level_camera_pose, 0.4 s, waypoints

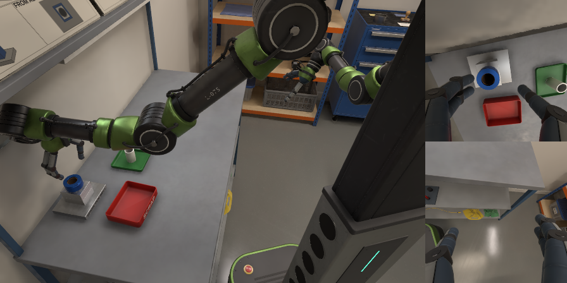R 375 671 1166, -53 79 30, 15 -26 95, 126, tips 0 -75 146, 12 74 147, -12 74 147. L -442 636 602, -1 100 2, 45 -1 89, 74, tips 0 46 145, 12 -45 147, -12 -45 147. Base. Camera 796, 1 66 75, 100 -2 0
R594668541447579530515474595126t500500500i500500500m500500500 L389659400499600502545499589074t500500500i500500500m500500500 B500500500

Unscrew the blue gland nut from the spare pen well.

L388658395500600500543500590074i500499500m500499500
